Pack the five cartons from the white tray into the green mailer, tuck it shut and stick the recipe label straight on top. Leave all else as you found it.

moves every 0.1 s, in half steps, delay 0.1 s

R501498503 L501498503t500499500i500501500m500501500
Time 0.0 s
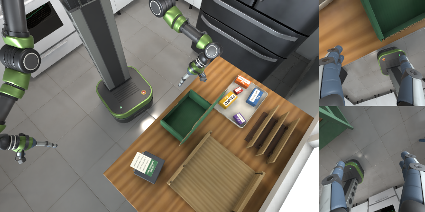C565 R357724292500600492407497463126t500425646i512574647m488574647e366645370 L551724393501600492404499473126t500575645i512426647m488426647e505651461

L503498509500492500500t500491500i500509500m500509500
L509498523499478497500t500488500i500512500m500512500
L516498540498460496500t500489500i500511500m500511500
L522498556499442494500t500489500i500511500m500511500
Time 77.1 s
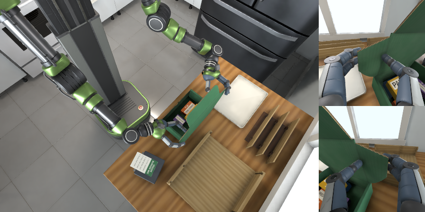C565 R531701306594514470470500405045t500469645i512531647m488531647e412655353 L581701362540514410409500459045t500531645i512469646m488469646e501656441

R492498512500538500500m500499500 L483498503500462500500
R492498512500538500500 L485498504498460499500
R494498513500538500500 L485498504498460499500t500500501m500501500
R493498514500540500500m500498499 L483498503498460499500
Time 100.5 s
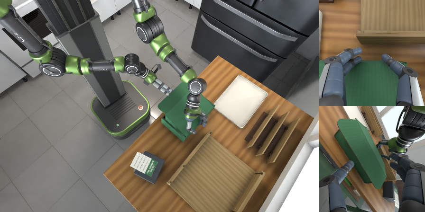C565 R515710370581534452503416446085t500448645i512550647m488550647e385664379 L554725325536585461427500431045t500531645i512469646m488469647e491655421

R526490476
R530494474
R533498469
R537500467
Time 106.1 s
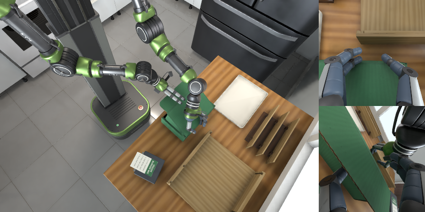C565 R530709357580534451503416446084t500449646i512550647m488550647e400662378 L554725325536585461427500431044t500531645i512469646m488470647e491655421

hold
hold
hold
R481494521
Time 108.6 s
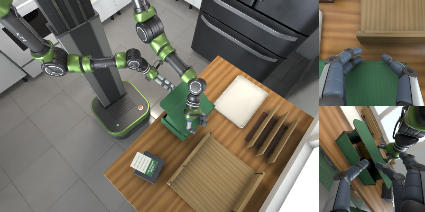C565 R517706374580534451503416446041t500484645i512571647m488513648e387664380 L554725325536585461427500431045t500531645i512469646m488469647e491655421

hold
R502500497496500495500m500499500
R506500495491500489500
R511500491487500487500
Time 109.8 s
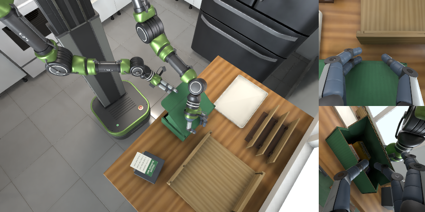C565 R523713368583523449495412453042t500484646i512574647m488512648e392663380 L554725325536585461427500431045t500531645i512469646m488469647e491655421

R520520478517500504500
R517512482523500506500m500498499
R513506485526500508500
R510502490529500508500
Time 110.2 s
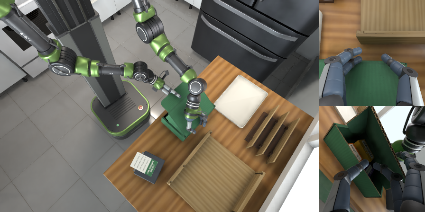C565 R527717365582528451497416446040t500484646i512574647m488509647e397663380 L554725325536585461427500431045t500531645i512469646m488469647e491655421

R508498491530500509500
R507496493530500509500
R506496492526500508500
R503496495518500505500
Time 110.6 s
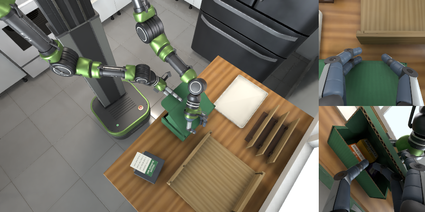C565 R528717364581540456500425433040t500484646i512574647m488509647e399662379 L554725325536585461427500431045t500531645i512469646m488469647e491655421

hold
hold
Lm500501500
hold
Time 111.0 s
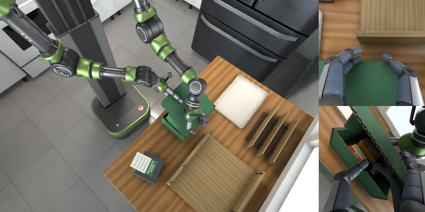C565 R529717363580544459501430429040t500484646i512574647m488509647e400662378 L554725325536585461427500431044t500531645i512469646m488469647e491655421

hold
R483500515489500498500
R466500532477500494500
R446498550465498491500
R437494561460498487500
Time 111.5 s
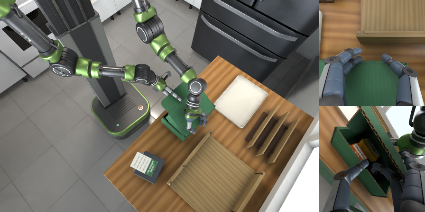C565 R526717365580540456501425433040t500484646i512574647m488509647e398663378 L554725325536585461427500431044t500531645i512469646m488470647e491655421

R437488561460498487500
R444484554466500489500
R461464536477500491500
R479442520 Lm500499500
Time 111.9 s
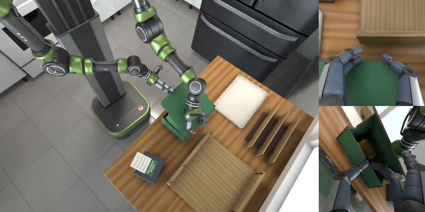C565 R517715374583526450496414449040t500484646i512574647m488509647e389664380 L554725325536585461427500431044t500531645i512469646m488470647e491655421

R493424507 Lm500499500
R497422501
R498442499
Lm500501500
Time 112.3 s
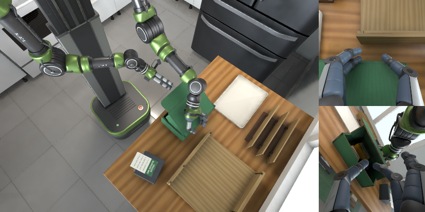C565 R516705375583523449495412452040t500484646i512574647m488509647e385664380 L554725325536585461427500431045t500531645i512469646m488469647e491655421

R497486501 Lm500501500
hold
hold
hold
R497492491502490497500
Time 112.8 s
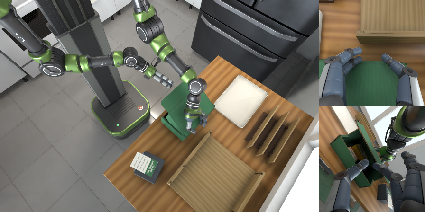C565 R516702375583523449495412453040t500484646i512574647m488509647e384664379 L554725325536585461427500431044t500531645i512469646m488470647e491655421

R497486479507480493500 Lm500499500
R496480471510472490500
R497476466511470488500
R501480470507478490500
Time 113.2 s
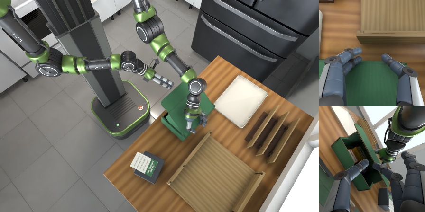C565 R516701373588522458497414449040t500484646i512574647m488509647e381664379 L554725325536585461427500431045t500531645i512469646m488469647e491655421

R507486476
R514492480
R516498484 Lm500501500
R513512487
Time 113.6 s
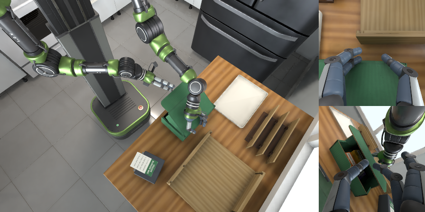C565 R517699369592520465498415447040t500484646i512574647m488509647e380664379 L554725325536585461427500431045t500531645i512469646m488469647e491655421

R507524493
R505536496500502500500
R502542497499504502500
R505544496498508503500
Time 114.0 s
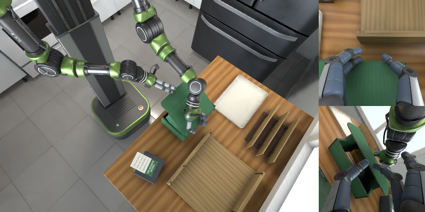C565 R519702368592520465498415447040t500485645i512574647m488509647e382664379 L554724325536585461427500431044t500531645i512469646m488470647e491655421

R507542497495512504500t500499501
R506528499t500499501
R503516499t500499501m500497499
Rm500495498
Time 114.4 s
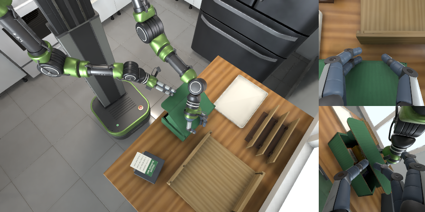C565 R520708367590520460497414449042t500483646i512574647m488510647e384664379 L554725325536585461427500431045t500531645i512469646m488469647e491654421

Rt500502499m500494497
Rt500503498m500492497
Rt500505497m500491496
R500504500502502501500t500506497m500490496
R504512498499508504500
R508520496497514505500
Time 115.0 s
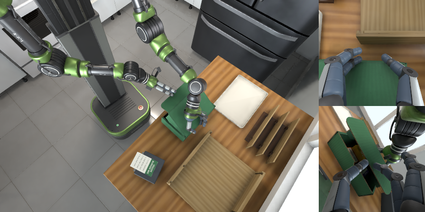C565 R520708367589520460497414449041t500484645i512574647m488509647e385664379 L554725325536585461427500431045t500531645i512469646m488469647e491654421

R513528492495518507500
R515532489495518507500
R517536485497514505500t500501502m500498500
R519534484m500496499
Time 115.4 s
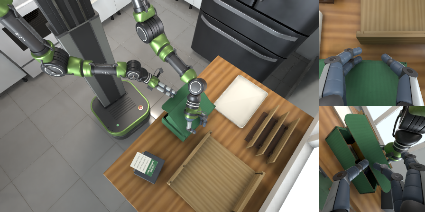C565 R521712366585522453496413452041t500484645i512574647m488509647e389664379 L554724325537585461427500431045t500531645i512469646m488469647e491654421

R515524486t500502503m500495499
Rt500504501m500493498
Rt500506499m500491497
Rt500507496m500491497
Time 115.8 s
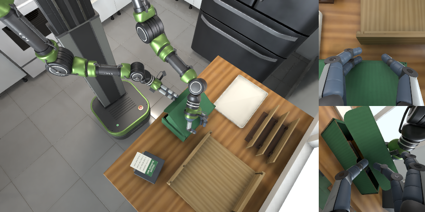C565 R523716364583523449495412453041t500483648i512574647m488509647e393663379 L554724325536585461427500431045t500531645i512469646m488469647e491654421

hold
hold
R503498495508502503500 Lm500500499
R507498493517502504500
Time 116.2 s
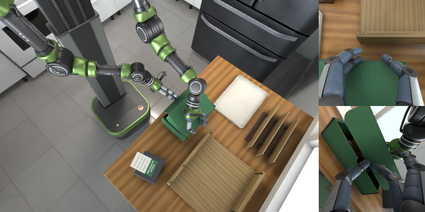C565 R523717364583523449495412452034t500488645i512574647m488503645e393663379 L554724325536585461427500431045t500531645i512469646m488469647e491654421

R508498491524500507500
R510498490529500508500
R511498488529500508500 Lm500501500
R513500487529500508500t500493502m500514504
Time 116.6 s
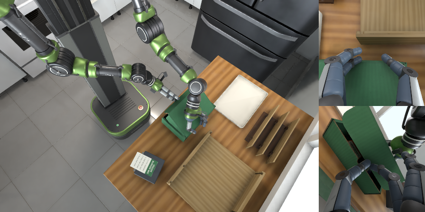C565 R524717363582532452498418442031t500489644i512574647m488500644e395663379 L554725325536585461427500431045t500531645i512469646m488469646e491654421

R515502486529500508500t500494501m500518505
R515502486527500506500t500495501m500520506
R511502488t500499500m500522506
R507500493511500502500m500520506
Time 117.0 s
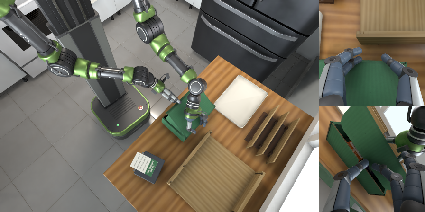C565 R526718361580541457501426432040t500484645i512574647m488508646e397663378 L554724325536585461427500431044t500531645i512469646m488470646e491654421

R503498495m500514505
Rm500504503
Ri500498501m500500502
Ri500497501
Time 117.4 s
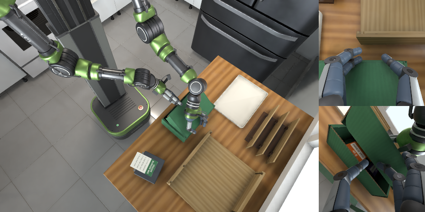C565 R527718360580544459502430429046t500484645i512575646m488518650e398662377 L554724325536585461427500431044t500531645i512469646m488470646e491654421

Ri500496501
Ri500496501
R499502502507502497500
R499502502511506495500i500499501
R497504501517510492500i500500501
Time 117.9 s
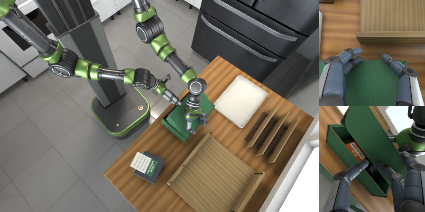C565 R527718360580543458501430429043t500484645i512572647m488516650e398662377 L554724325536585461427500431044t500531645i512469646m488470646e491654421

R498504499520512489500i500502500
R498506499522512489500
R498506499522512489500
R498506499522512489500
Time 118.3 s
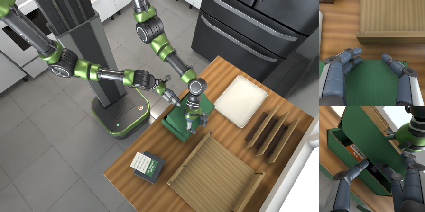C565 R527719360580544458493438422044t500484645i512575647m488514650e398663377 L554724325536585461427500431044t500531645i512469646m488470646e491654421

R498504499522512489500
R497504498522514489500
R497504498522514489500i500497500
R497504498522514489500i500496500m500504502
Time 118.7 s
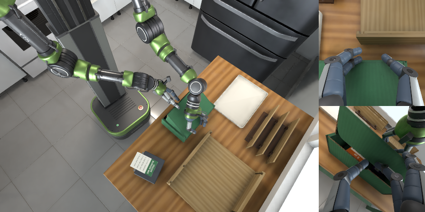C565 R527719360579544458486446417044t500484645i512576646m488513650e397663377 L554724325536585461427500431044t500531645i512469646m488470646e491654421

R498504499521514488500i500496500m500504502 Lm500500501
R498504499521514488500i500496500m500504502
R498504499522514486500i500498501
R498504499523512487500i500500501
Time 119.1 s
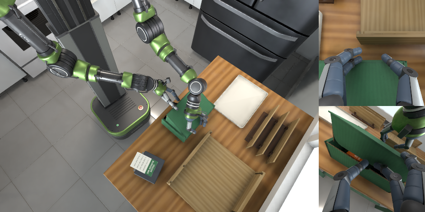C565 R527720360579544457477457413041t500484645i512572646m488511650e396663377 L554724325536585461427500431044t500531645i512469646m488470647e491654421

R497506498523512487500 Lm500500499
R497506498522512489500
R497504498522512489500
R498502499517510490500
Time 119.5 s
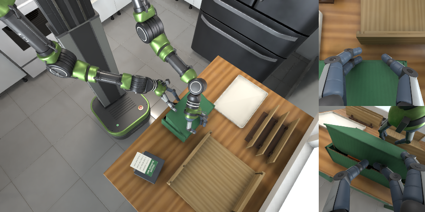C565 R527721360579544457469468410041t500484645i512573647m488510650e396663377 L554724325537585461427500431044t500531645i512469646m488470647e491654421

hold
R498500499505504496500 Lm500499500
hold
hold
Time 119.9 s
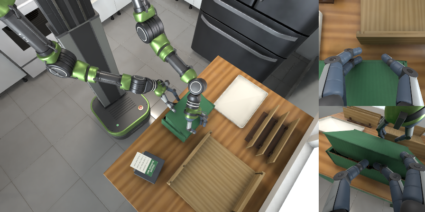C565 R527721360579544457465475410040t500484645i512571647m488509649e396663377 L554724325536585461427500431044t500531645i512469646m488470647e491654421

hold
R488500499504490501500
R479498503507480505500
R471498504507470507500
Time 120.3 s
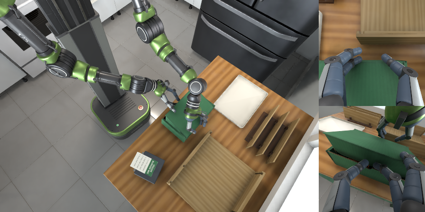C565 R527721360579544459466475409040t500484645i512571647m488509649e396663377 L554724325536585461427500431044t500531645i512469646m488470647e491654421

R467498506507466507500
R467512509507470507500
R468530512505476506500i500504499m500504501
R474550514i500505498
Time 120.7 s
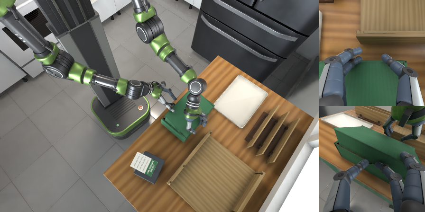C565 R522722361583549473483477404043t500484645i512572647m488515651e392663376 L554725325536585461427500431045t500531645i512469646m488469647e491655421

R480560511i500506498
R489556509
R492548504i500501500
R495532504i500496502
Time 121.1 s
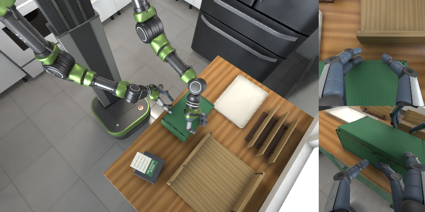C565 R520731363584550478487478403046t500484645i512579645m488515651e394663376 L554725325536585461427500431045t500531645i512469646m488469647e491655421

Ri500492503
R497506501
hold
Ri500494502
hold
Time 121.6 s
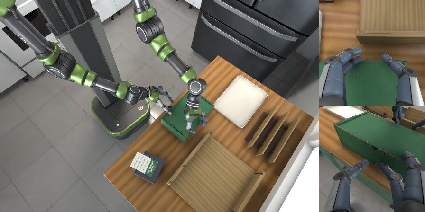C565 R519733363584550477487477403045t500484645i512577646m488515651e395663376 L554725325536585461427500431045t500531645i512469646m488469647e491655421

R495496504t500490500i500493501m500508496 L499496502
R482478505498500499500i500485501m500510495 L501480498
R464458502492498502500m500509496 L505462496499502502500
R435456478473494501500i500486501 L507444497498504511500
R409464445453492504500i500488500 L506436502495508518500
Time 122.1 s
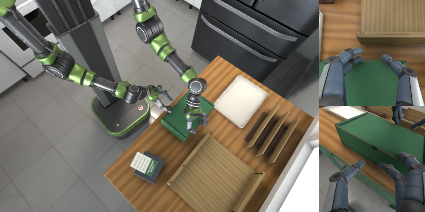C565 R518731363584550477488476404052t500475646i512565647m488523647e392664376 L555723325536585461427500431045t500531645i512469646m488469647e491655421

R392482417439490504500i500488500 L504442508492512529500
R388492399433488505500i500488500 L504450512492516533500
R393500388433486505500i500488500 L503458514491518538500
R401502379437486508500i500488500 L503462517491518538500
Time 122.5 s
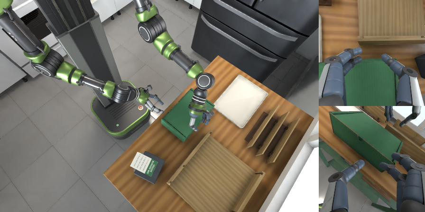C565 R503727353584544469493452413047t500474645i512551647m488525647e378664380 L555714325524587457424489435045t500531645i512469646m488469647e495653421

R408504372438486509500i500488500 L501464516492516536500
R413504368441486508500i500488500 L501468516493514532500
R416506365443486509500i500488500 L499478512494510523500
R420504363443486509500i500488500
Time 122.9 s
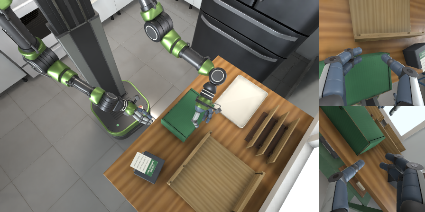C565 R489727334585536463502426433040t500474645i512537647m488525647e372664384 L555709327503588452423472443045t500531645i512469646m488469647e502649419

R421504361443486509500t500507498i500497499m500495499 L498494503
R422502359441486508500t500501500i500497500m500499500
R422502359441488508500t500499500i500497500m500501500
R425502361442488506500
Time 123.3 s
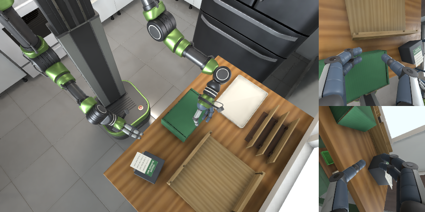C565 R477728313587528460510410458031t500477645i512529646m488523646e374664385 L555707328497587451423466446045t500531645i512469646m488469647e505648418

R434502377448490505500
R447500401458492505500
R464500436471496504500
R480498465
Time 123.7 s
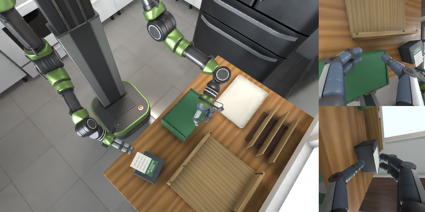C565 R467728294589519459515402485034t500474645i512525647m488525646e379664382 L555707328497587451423466446045t500531645i512469646m488469647e505648418

hold
hold
hold
hold
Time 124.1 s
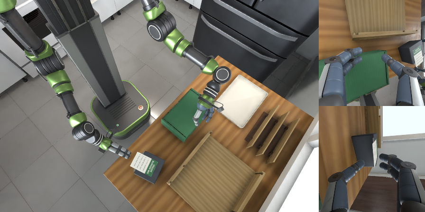C565 R464728289589518459516402493034t500474645i512525647m488525646e380664380 L555707328497587451423466445045t500531645i512469646m488469647e504648418

R518500491499500494500t500503500i500496500m500496500
R537500482497500491500t500504500i500495500m500495500
R553500476495500487500t500504500i500495500
R556500475495500487500t500504500i500495500m500495500
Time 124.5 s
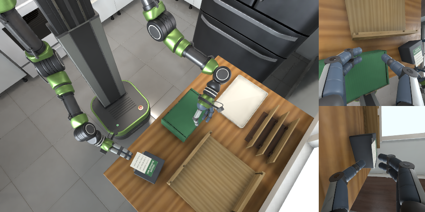C565 R468728288590515458513401493028t500477645i512522647m488522646e381664378 L555707328497587451423466445045t500531645i512469646m488469647e505648418

R541500482495500489500t500504500i500495500m500495500
Rt500504500i500495500
Rt500504500i500495500m500495500
Rt500504500i500495500m500495500
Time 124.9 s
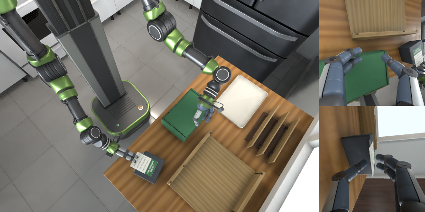C565 R474728285590509458508400496018t500481645i512516647m488517646e385664372 L555708327497587451423466445045t500531645i512469646m488469647e504648418

Rt500504500i500495500m500495500
Rt500504500i500495500m500495500
Rt500504500i500495500m500495500
Rt500504500i500495500m500495500
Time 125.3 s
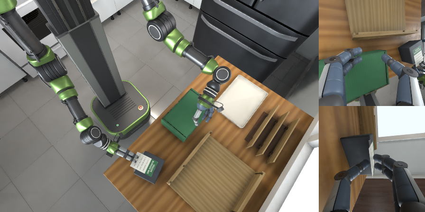C565 R474728285590509458508400496008t500486645i512511647m488511647e385664372 L555707328497587451423466445045t500531645i512469646m488469647e504648418

Rt500504500i500495500m500495500
Rt500504500i500495500m500495500
Rt500504500
R497494501t500504501i500499500m500499500
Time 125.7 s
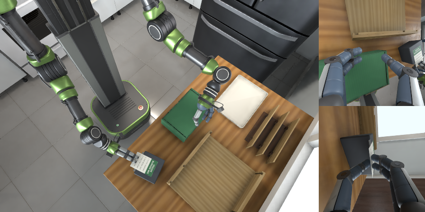C565 R474728285590509458508400496000t500490645i512506647m488506647e385664372 L555707328497587451423466445045t500531645i512469646m488469647e504648418

R494474501t500502499i500497499m500498499
R492450504t500505497i500493497m500494497
R487428505t500509495i500490496m500491496
R485416511t500511494i500491496m500492496
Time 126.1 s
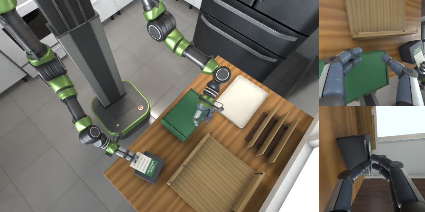C565 R474724285590509458508400496000t500491646i512505647m488505647e384664373 L555708328497587451423466445045t500531645i512469646m488469647e504648418

R496408524500502500500m500492497
R515412542501504503500
R547432566502510504500
R577456586503512507500t500510496
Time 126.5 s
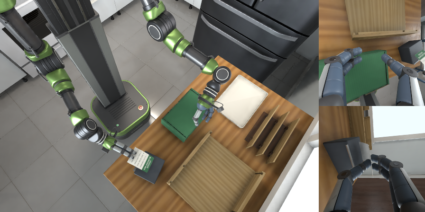C565 R474711288590510457509401495000t500492645i512504647m488505646e380664380 L555707328497587451423466445045t500531645i512469646m488469647e504648418

R598476601504516508500
R607484610504516508500
R610488612507516507500
R610488612507516507500
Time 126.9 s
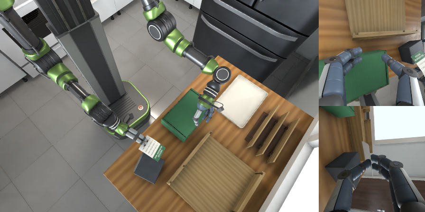C565 R488708303585515450513401492000t500492645i512504647m488505646e376664383 L555708328497587451423466445045t500531645i512469646m488469647e505648418

R608488611507518507500
R608488611506518509500
R610490612506518509500
R610490612506516509500
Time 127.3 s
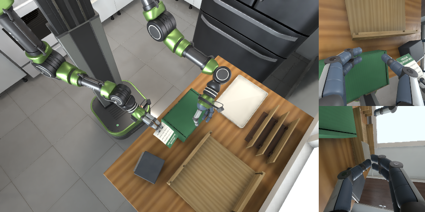C565 R505706320580521443517402487000t500492645i512504647m488505646e381664378 L555707328497587451423466445045t500531645i512469646m488469647e504648418

R611492610506514509500
R611496610508514510500
R611502607511510512500
R609506603513508513500
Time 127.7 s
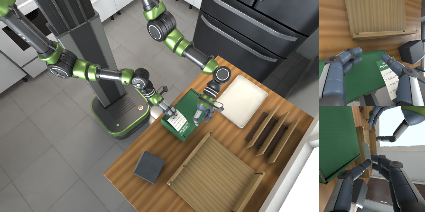C565 R523706336574527438520404483000t500492645i512504647m488505646e397663377 L555708328497587451423466445045t500531645i512469646m488469647e504648418

R595508592513504513500
R577508572511502512500
R548506547508500510500
hold
